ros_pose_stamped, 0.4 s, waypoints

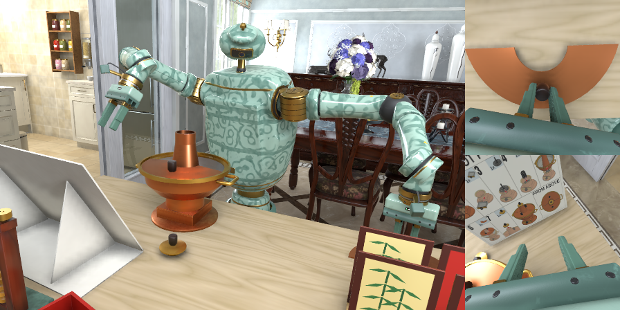R 634 -65 1042, 57 1 -82, 1 -100 0, 55. L 267 682 811, 1 0 -100, 6 -100 0, 23. Base. Camera 1098 810 1234, -73 -62 -28, -66 75 5
right_pose: {position: {x: 0.6337, y: -0.0652, z: 1.0421}, orientation: {x: -0.954, y: -0.003, z: -0.301, w: 0.002}}
right_gripper: {position: 0.0552}
left_pose: {position: {x: 0.2672, y: 0.6816, z: 0.8109}, orientation: {x: -1.000, y: -0.030, z: -0.004, w: 0.001}}
left_gripper: {position: 0.0227}
base: {forward: 0.0000, left: 0.0000, turn_left: 0.000}

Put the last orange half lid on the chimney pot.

right_pose: {position: {x: 0.6338, y: -0.0655, z: 1.0421}, orientation: {x: -0.954, y: -0.003, z: -0.301, w: 0.002}}
left_pose: {position: {x: 0.2780, y: 0.6775, z: 0.9061}, orientation: {x: -1.000, y: -0.030, z: -0.005, w: 0.002}}
left_gripper: {position: 0.0126}
base: {forward: 0.0001, left: 0.0001, turn_left: 0.000}
